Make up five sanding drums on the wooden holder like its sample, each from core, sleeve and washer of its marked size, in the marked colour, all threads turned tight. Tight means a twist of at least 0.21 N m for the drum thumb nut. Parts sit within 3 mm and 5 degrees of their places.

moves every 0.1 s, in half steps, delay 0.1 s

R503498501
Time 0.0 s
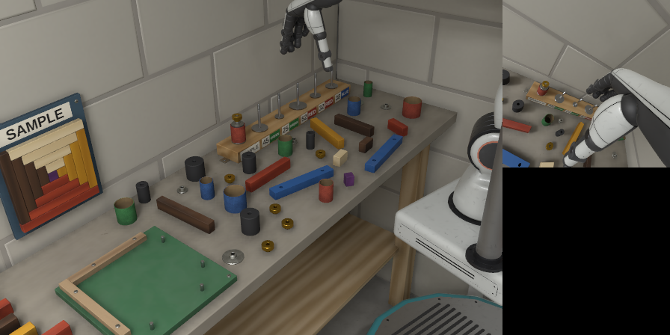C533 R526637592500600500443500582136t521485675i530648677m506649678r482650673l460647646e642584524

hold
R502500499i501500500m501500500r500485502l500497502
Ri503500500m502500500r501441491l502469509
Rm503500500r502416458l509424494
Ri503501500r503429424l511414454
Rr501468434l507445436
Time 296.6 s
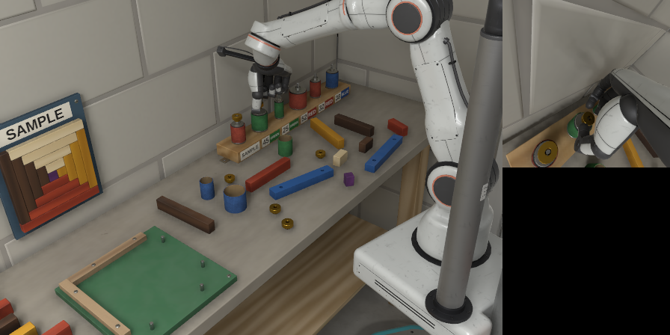C533 R493686619487599502521500598021t523535655i525592656m509562605r486557594l469556584e573590519

Rt502509499
Rt501509498
hold
R502498510t499508497
R496498521t499508497
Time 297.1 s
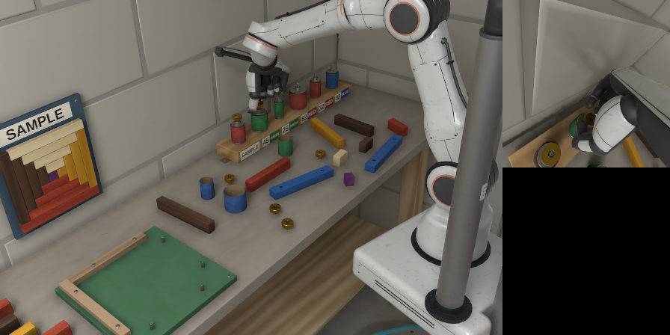C533 R493686619487599503522500598017t527538656i525592656m509562605r486557594l469556584e573590519

R487498510t498509497
R481498480t497508497
R484496452t497504498
R498496442t498497501
R512498462t499494502
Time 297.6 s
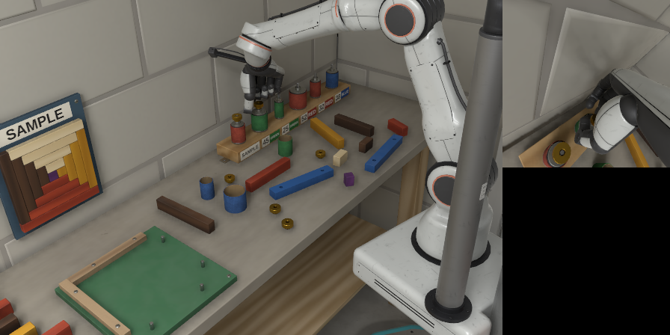C533 R489686616487599503522500598009t525547653i525592656m509562605r486557594l469556584e571590519

R524500494t500494502
R535502505
R545500499i499498499
R543500484
R530502472i499493498
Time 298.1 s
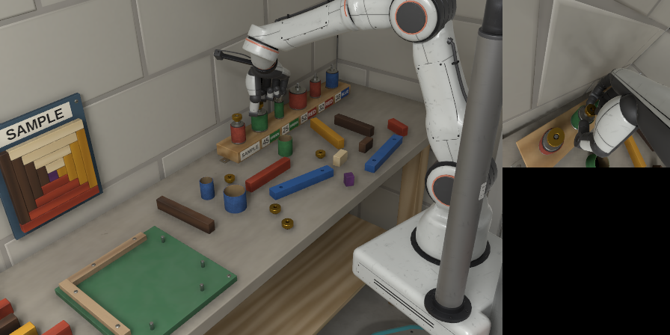C533 R494686613487599503521500598018t524541655i524598658m509562605r486557594l469556584e576588515

R523500488i500492498
R526500520i500492497
R519498546i500496498
R506500556i500501500
R492498538
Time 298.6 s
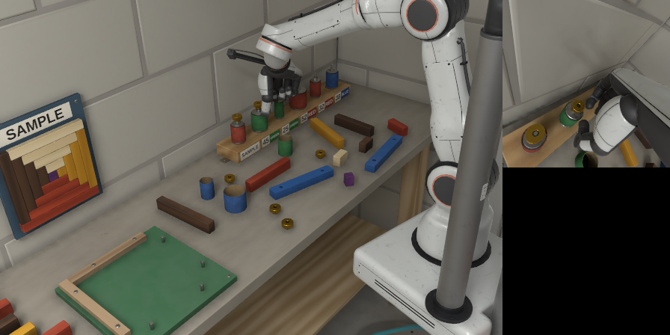C533 R501686615486599502521501598014t524540655i525590655m509561605r486557594l469556584e579587514

R483498505i500502501
R473496492
R462498498t505502500
R464498513
R474500526t507507498
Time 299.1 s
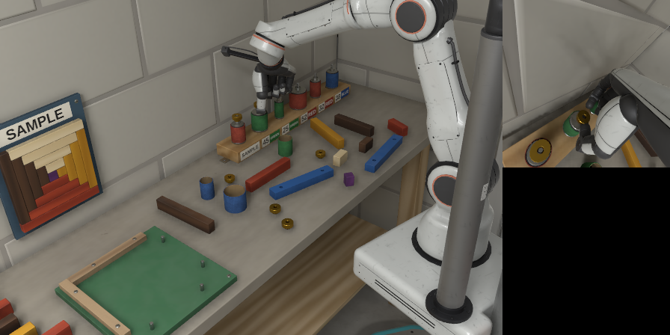C533 R496686618486599502521501598021t520535656i525592656m509562605r486557594l469556584e575589518

R479498511t505510497
R478498479t502510497
R484496452t500506498
R498496442t498499500
R512498462t497497501
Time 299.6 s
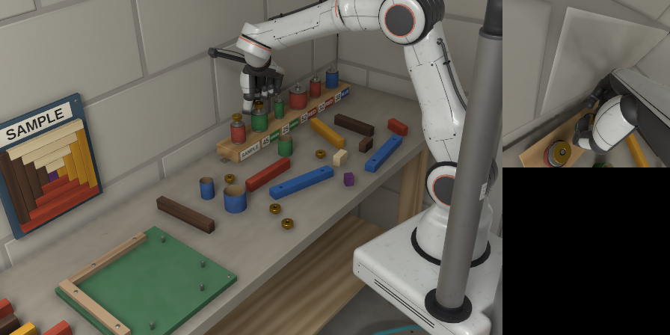C533 R489686616487599502522500598012t527544653i525592656m509562605r486557594l469556584e571590519

R522500495
R535502507t499498501i499499499
R545500499i499498499
R542500482i499496499
R529502471i500493498
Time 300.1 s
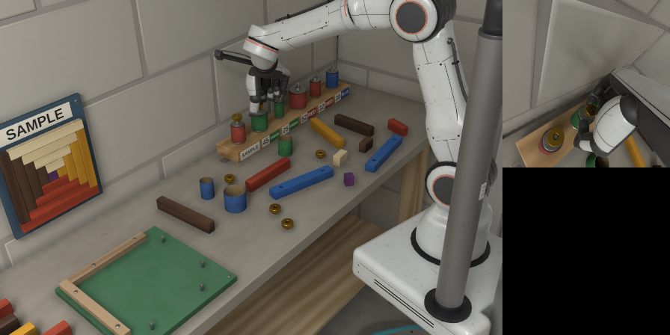C533 R494686613487599503521500598018t524540655i524598658m509562605r486557594l469556584e576588515

R521500489i501492498
R525500522i501492498
R520498548
R509498557i500501500
R493498535
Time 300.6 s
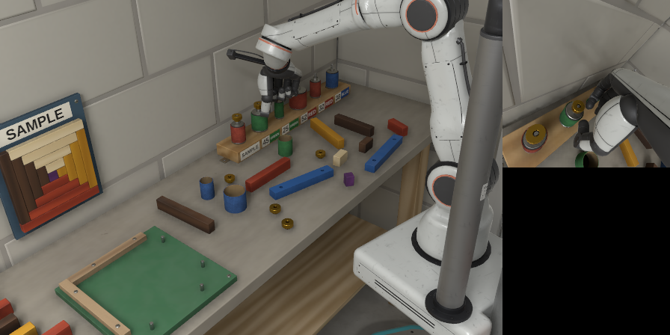C533 R501686615486599502521501598014t525540655i525590656m509561605r486557594l469556584e579587514

R482500503i500502501
R471498493
R462498498t504502500
R462498512t506504500
R474500526t507507499
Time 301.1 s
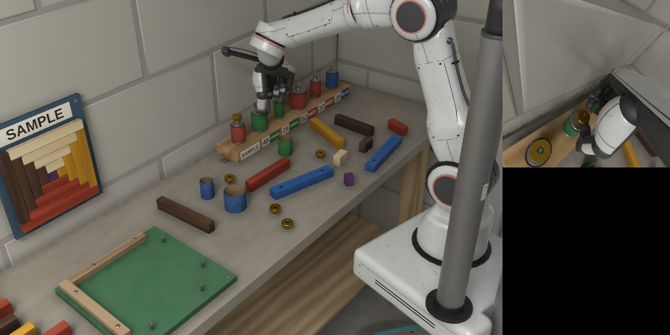C533 R496686618486599502521501598021t520535655i525592657m509562605r486557594l469556584e575589518

R479500513t505509498
R478498479t502509498
R484496451t500506498
R498496442t498500500
R512498462t497497501
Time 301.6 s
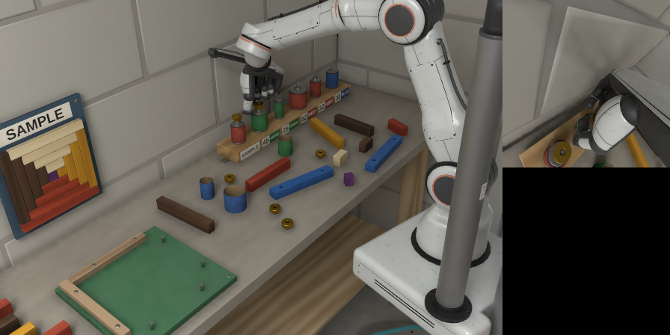C533 R489686616487599502522500598012t527543654i525592657m509562605r486557594l469556584e571590519

R521500493
R523502508t499498500i499499499
R519500505
Ri499497498
hold
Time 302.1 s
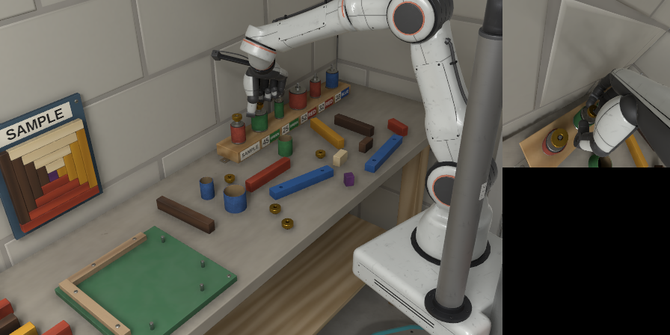C533 R491686613486599503521500598017t525541655i524596658m509562605r486557594l469556584e574589516

Ri500494498
hold
R518500492i500493498
R535500490
R539500479i501491497
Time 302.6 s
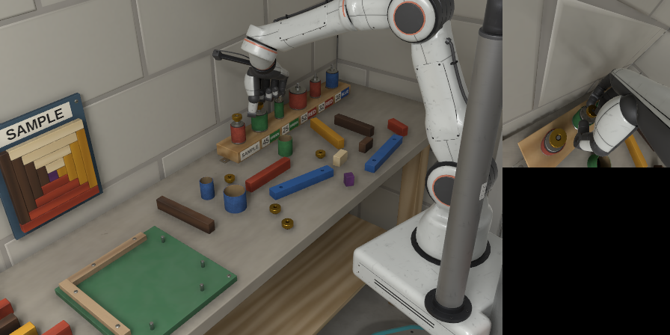C533 R492686613487599502521500598018t525540654i524597658m509562605r486557594l469556584e575588516

R527500471i501490496
R521500493i501490496
R524500527
R516500549i500496499
R504498555i499503502
